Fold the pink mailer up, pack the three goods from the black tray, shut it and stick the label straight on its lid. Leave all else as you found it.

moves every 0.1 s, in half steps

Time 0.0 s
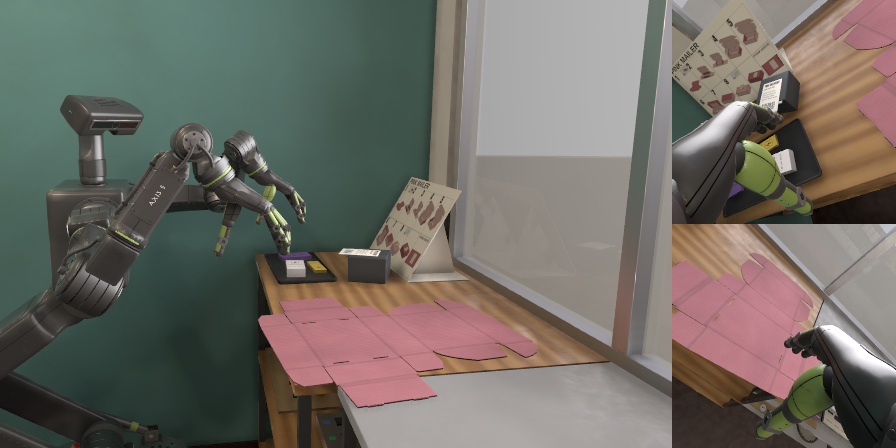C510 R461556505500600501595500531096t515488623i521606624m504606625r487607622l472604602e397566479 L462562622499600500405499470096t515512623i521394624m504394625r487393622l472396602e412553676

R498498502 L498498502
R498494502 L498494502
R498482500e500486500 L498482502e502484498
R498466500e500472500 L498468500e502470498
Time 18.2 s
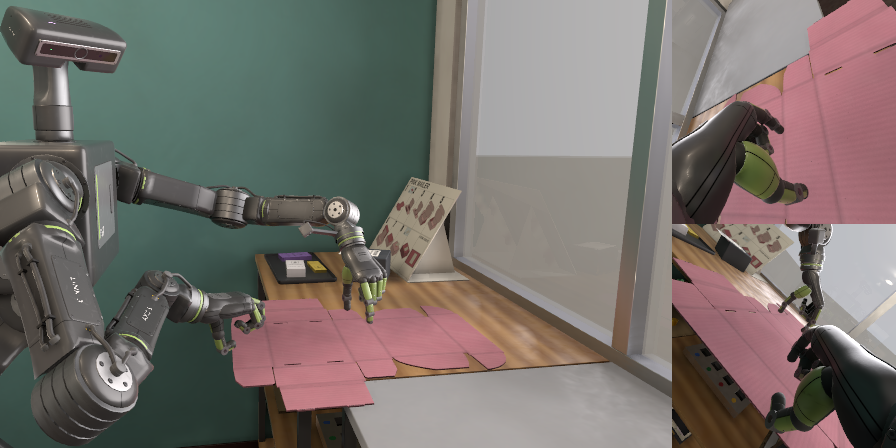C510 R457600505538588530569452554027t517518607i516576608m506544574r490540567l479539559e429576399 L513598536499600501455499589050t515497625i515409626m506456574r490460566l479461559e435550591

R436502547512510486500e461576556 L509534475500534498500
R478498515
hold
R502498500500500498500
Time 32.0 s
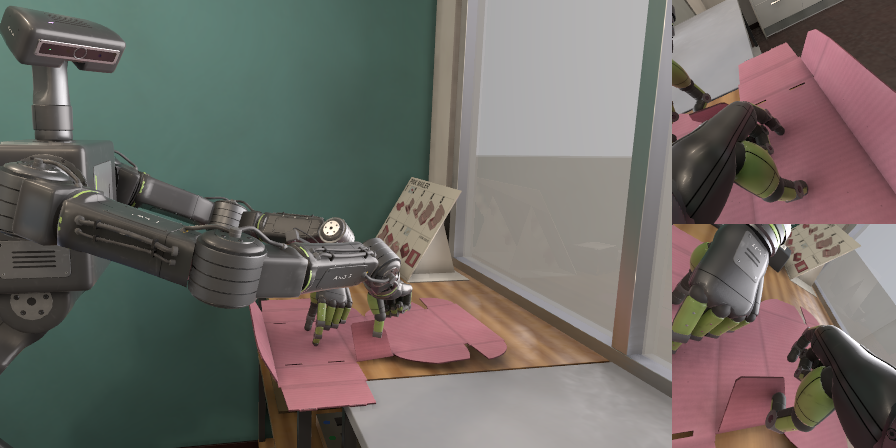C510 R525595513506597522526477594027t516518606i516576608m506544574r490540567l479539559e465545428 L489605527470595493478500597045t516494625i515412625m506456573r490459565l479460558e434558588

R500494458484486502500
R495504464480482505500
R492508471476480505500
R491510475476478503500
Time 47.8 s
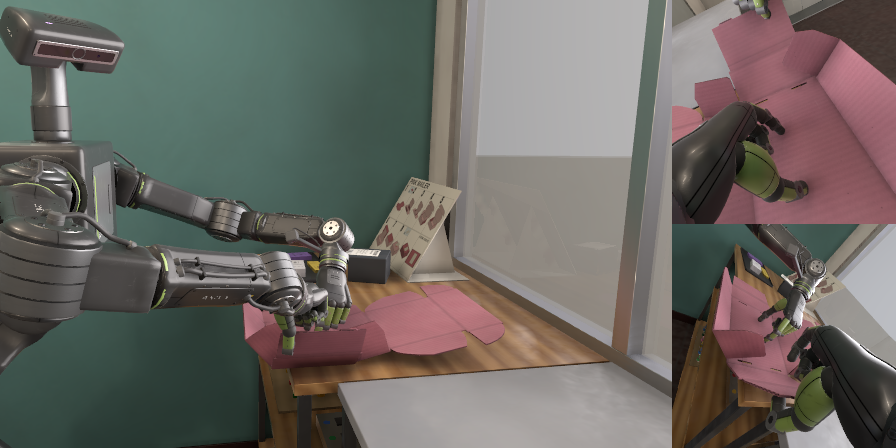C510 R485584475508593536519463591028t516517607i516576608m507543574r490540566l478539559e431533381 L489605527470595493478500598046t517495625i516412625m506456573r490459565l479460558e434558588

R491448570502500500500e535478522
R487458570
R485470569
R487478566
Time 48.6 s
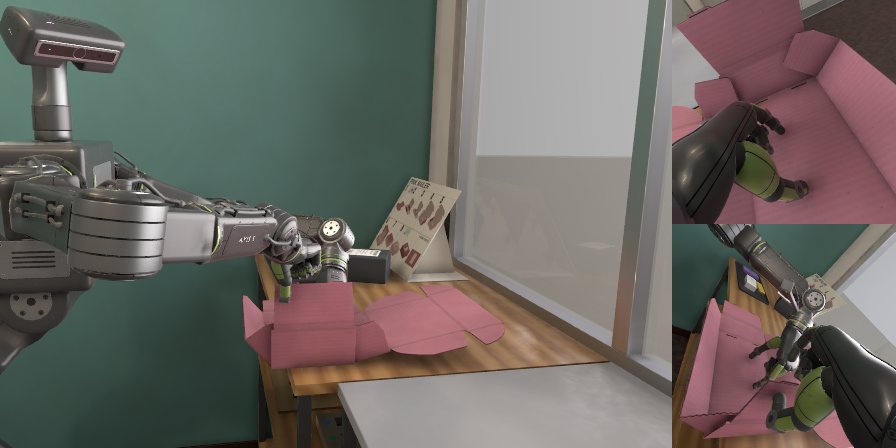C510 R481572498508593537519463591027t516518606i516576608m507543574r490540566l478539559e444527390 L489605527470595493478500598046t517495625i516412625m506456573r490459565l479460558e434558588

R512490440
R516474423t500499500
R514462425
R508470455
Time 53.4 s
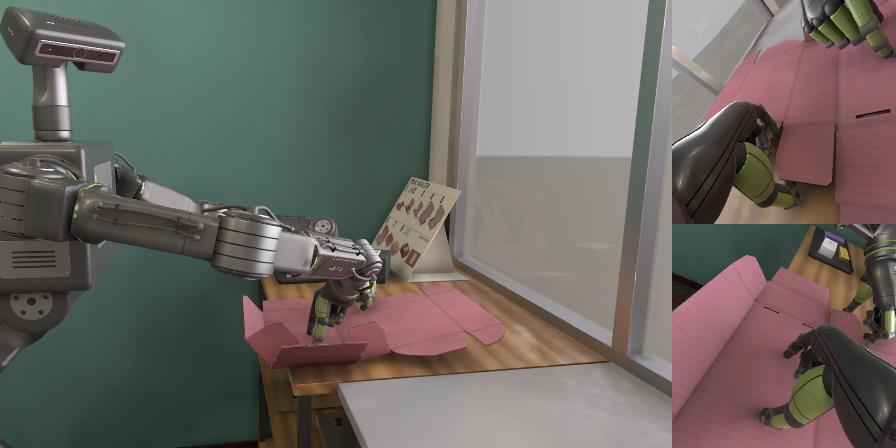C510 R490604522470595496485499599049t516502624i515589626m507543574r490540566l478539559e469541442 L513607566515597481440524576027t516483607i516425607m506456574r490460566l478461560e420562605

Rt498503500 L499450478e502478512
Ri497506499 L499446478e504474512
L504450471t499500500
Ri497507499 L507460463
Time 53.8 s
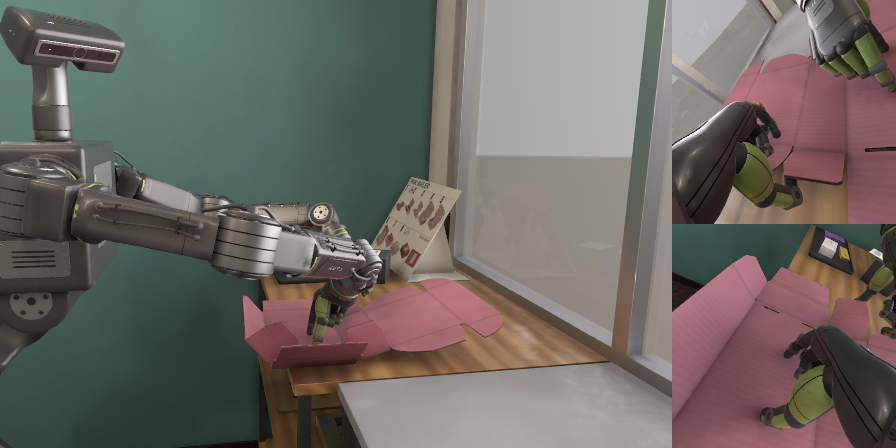C510 R490604522470595496485500599049t515503624i515590626m507543574r490540566l478539559e469541442 L513596561515597481440524576028t516483606i516424607m506456574r490460566l478461560e421557607

L510474450
L511490446
Rt498502500 L511510446
L509522448
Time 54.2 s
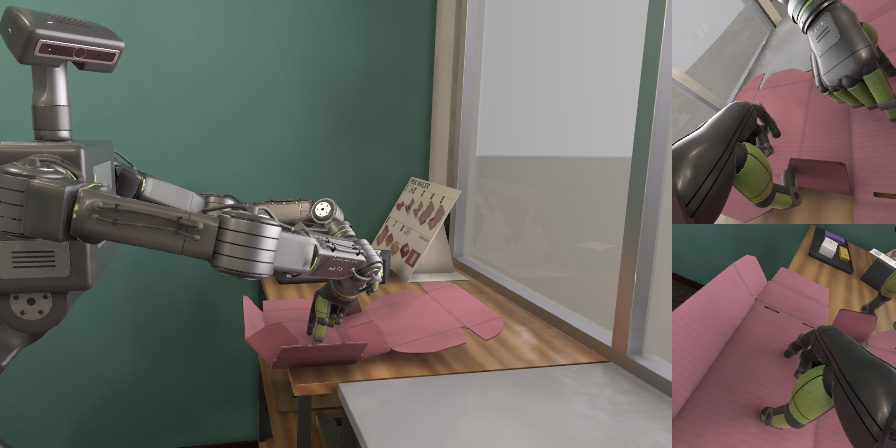C510 R490604522470595496485500599049t515503624i515590626m507543574r490540566l478539559e469541442 L516594550515597481440524576028t515483607i516424607m506456574r490460566l478461560e425557602

L508532455
L509538459t501499499
Rt497502500i497507498 L506542467
L505538475t501499500
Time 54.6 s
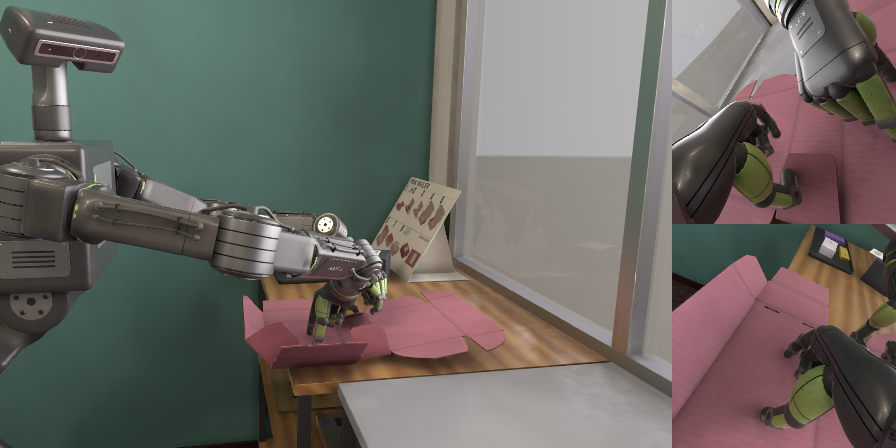C510 R490604522470595496485500599049t515503624i515591625m507543574r490540566l478539559e469541442 L517602540514597481440524576027t516482606i516424607m506456574r490460566l478461560e428561596

L502524488t501500500
L500502498
Ri499503500 L496472515t501501500e496484519
Ri499502500 L494444529e494472531
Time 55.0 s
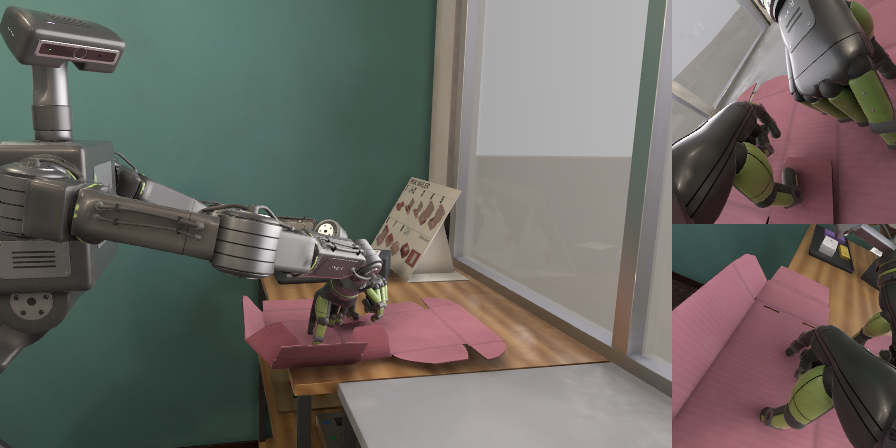C510 R490604522470595495485500599051t516503624i514594624m507543574r490540566l478539559e469540443 L517603540515597481440524576027t517482606i516424607m506456574r490460566l478461560e428561596

Ri499501500 L492434533e492470531
Ri499501500 L492432531e493470527
Rt496503500i499500500 L494424533t499500500e495466525
Ri500500501 L494422531e499466520
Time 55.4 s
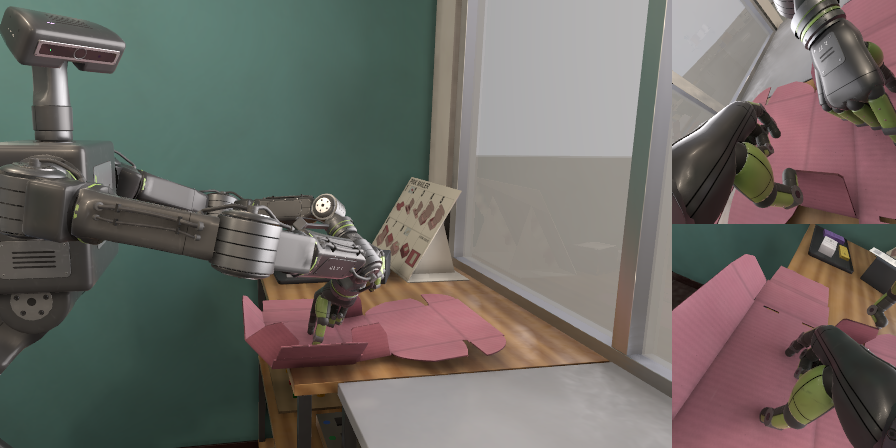C510 R490604522470595496486500599051t516502624i514593625m507543574r490540566l478539559e469540442 L516587547515597482440524576027t517482606i516424607m506456574r490460566l478461560e427554603

Ri500499501 L494448517e496476515
hold
Ri500499500 L500498500500500500500
Rt498505501i500497501
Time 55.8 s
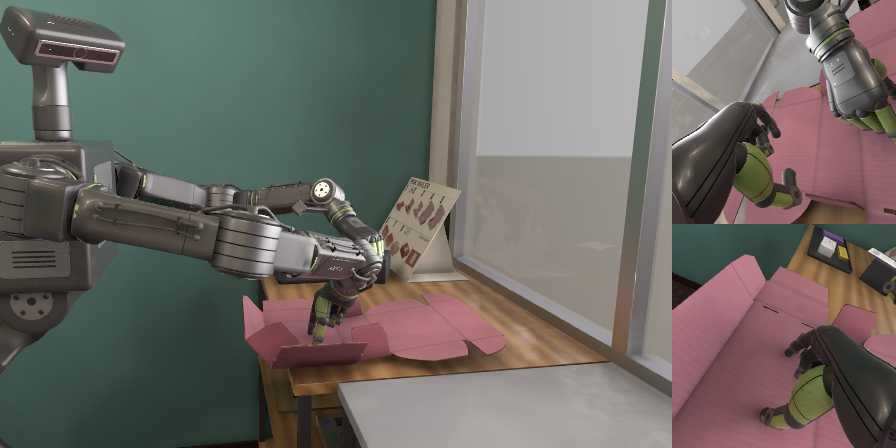C510 R490604522470595496486499599051t516502624i514593625m507543574r490540566l478539559e469541442 L515581549515597481440524576027t516482606i516424607m506456574r490460566l478461560e426551605

Rt499509501i501492501m500500498r500500498l501501499
Rt500513501i501489501m500500497r500500497l501501497
Rt500515500i501486500m500500497 L500500498
Rt500522499i501480500m500500497r500500497
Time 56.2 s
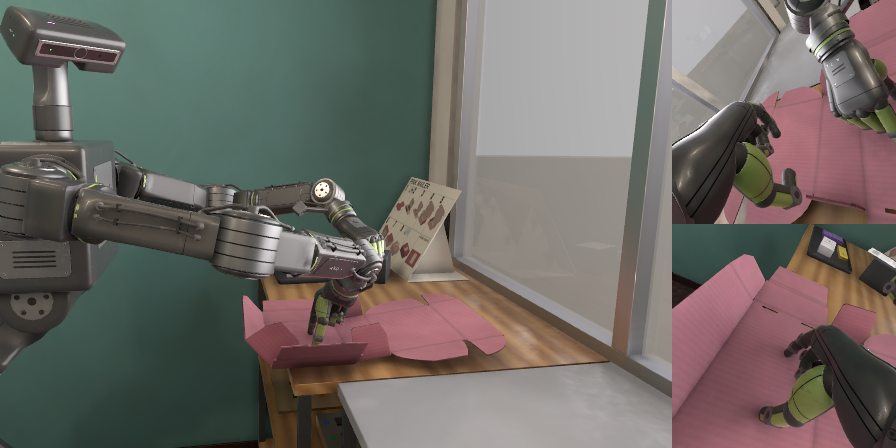C510 R490604522470595496486500599048t517504625i515591626m507544571r490540563l479540557e469540442 L516581549515597481440524576027t516482606i516424607m506456574r490460566l478461560e426551605

Ri501480500m500500497r500500497l500500498
Rt498512500i500486500m500500497l500500498
Rt498499500i500493500m500500497r500500497l500500498
Rt498493501i500497500m500500497l500501498
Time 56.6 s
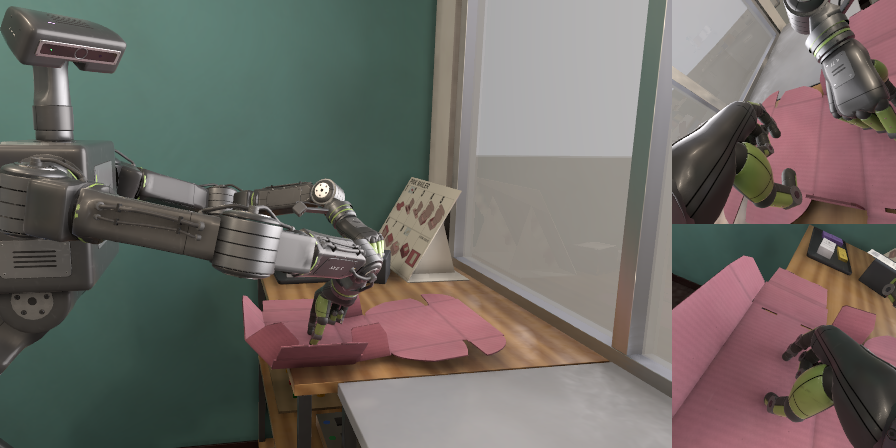C510 R490604523470595497486499599030t518520624i516585626m507544568r490540561l479540555e469541443 L515581550515597481440524576027t516482606i516424607m506456574r490460566l478461560e426551605

Rt498489501i500501500m500500497r500501498l500501498 L479494513500494500500
Rt498488501i500502500m500501499 L441486540500484502500
Rt497487500i499503500m500500502r500501501l500500501 L411482560502478502500
Rt497486500i499504500m500500503r500501502l501499502 L401480561502478502500
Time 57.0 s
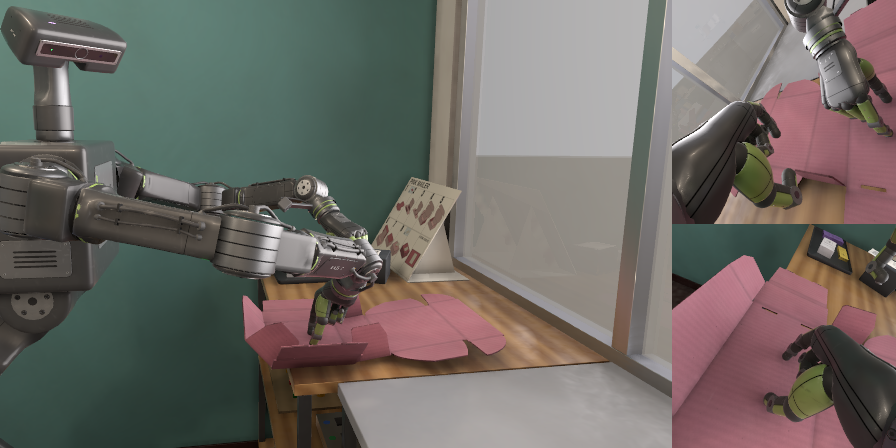C510 R490604523470595496486500599032t518518625i516586626m507544566r490541559l478541553e469540443 L505579558516597484432523570027t516482606i516424607m506456574r490460566l478461560e415550616

Rm500500504r500500503l501499503 L399490542503482504500
Rt498492500m500500503r500500503 L395504514503486504500
Rt498493500i500504500m500500503l500500502 L391516486501490504500
Rr500500502l500500502 L393526466501494504500
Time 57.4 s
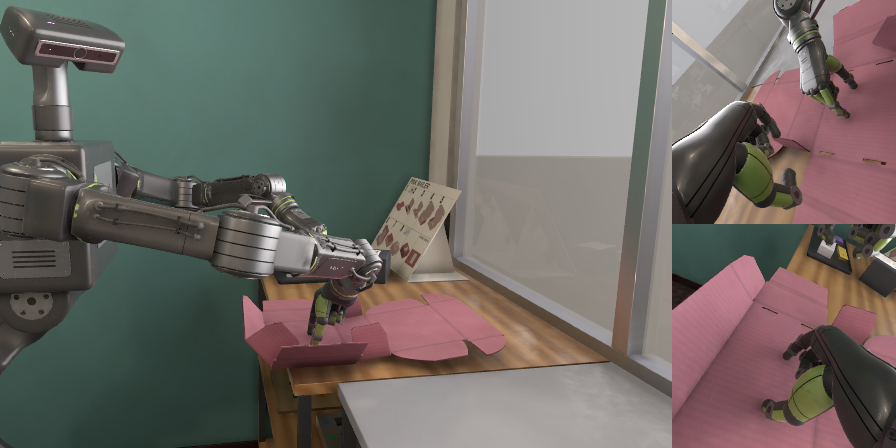C510 R490604522470595496486499599039t517511625i515587626m507544570r490541562l479540556e469541442 L482580563517598487424521562027t516482606i516424607m506456574r490460566l478461560e395548628

Rm500500502 L397530455
L397532453503500504500
Rt498494500r500499501 L397532455503498504500e451494512
Rm500500501 L397532455501498504500
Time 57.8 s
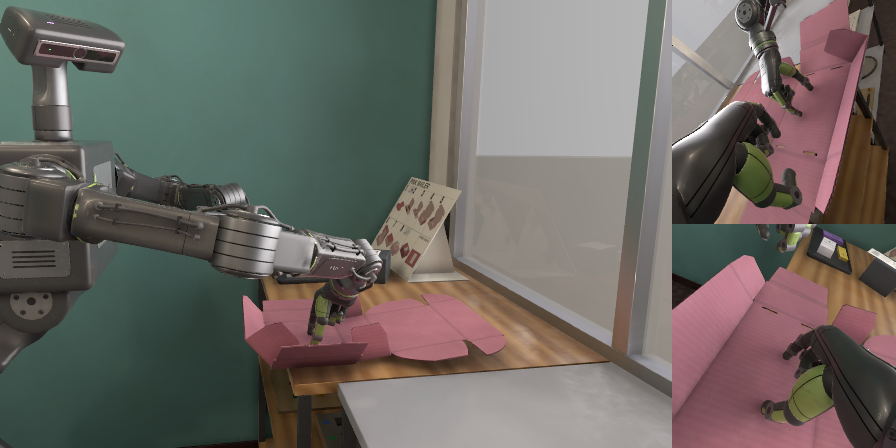C510 R490604522470595496486499599040t517510625i516587626m507544572r490541564l479540558e469541443 L459587554515598489423519561027t516482606i516424607m506456574r490460566l478461560e383548631

Rl500499501 L420522462
L463510481
L493502495
hold
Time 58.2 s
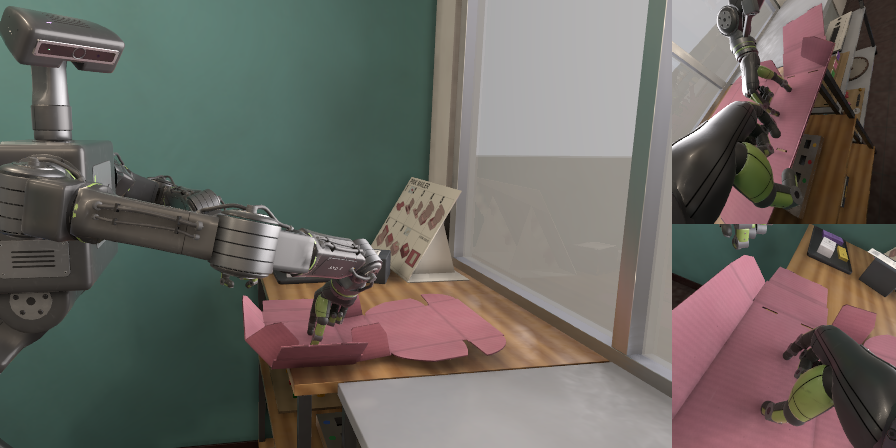C510 R490604522470595496486499599041t517509625i515587626m507544572r490540564l479539558e469541443 L448590550514598489422518560027t516482606i516424607m506456574r490460566l478461560e378548632

hold
hold
Rr500500501
L502500498
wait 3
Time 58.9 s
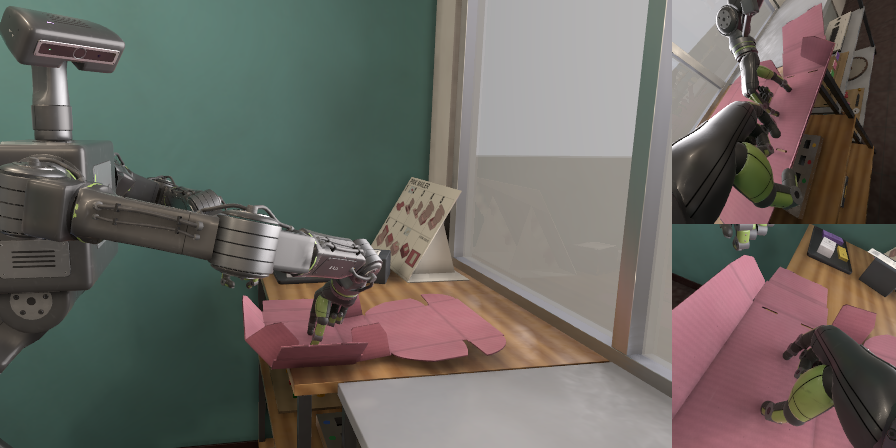C510 R490604522470595496486499599041t517509625i516587626m507544572r490540565l479539559e469541443 L448590550514598489422518560027t516482606i516424607m506456574r490460566l478461560e379548632

L500526502
L499554504
L501564504
L506556503
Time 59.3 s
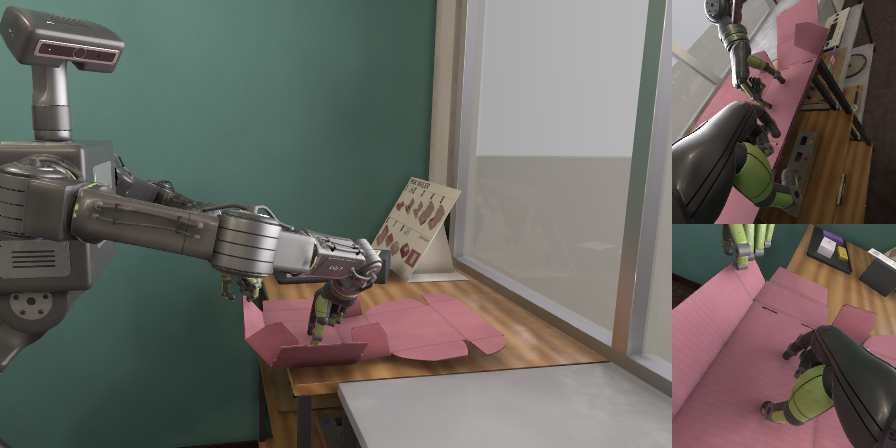C510 R490604522470595496486499599041t517509625i516587626m507544572r490540565l479539559e469541443 L448599550514598489422518560027t516482606i516424607m506456574r490460566l478461560e377552631

L524528511
L537500517502504500500
L542476515502510500500
L541466509500516500500
